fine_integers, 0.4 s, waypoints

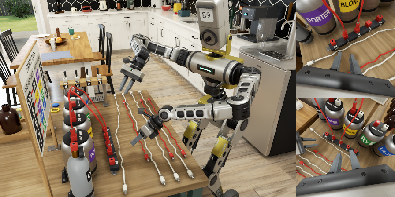R 528 -173 1036, 62 2 -78, 32 -92 23, 25. L 605 20 868, 49 -47 -74, -84 -47 -26, 25. Base. Camera 1104 762 1535, -55 -70 -45, -78 62 -2
52789,-17294,103596,27978,5914,9862,2508,60491,2025,86796,23534,-15400,10754,2534,0,0,0

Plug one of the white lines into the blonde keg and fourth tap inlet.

45169,-30052,98260,27828,9206,5409,2508,60141,7727,86996,23553,-19778,7151,2534,1,5,3
